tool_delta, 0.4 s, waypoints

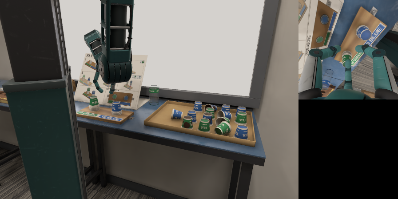R -199 238 885, -1 100 1, -42 1 -91, 46, tips 0 -31 152, 26 15 152, -27 16 153. Base. Camera 356, 0 31 95, 100 1 0

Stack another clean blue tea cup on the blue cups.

R632438512500501540501t500500500i500500500m500500500 B500500500
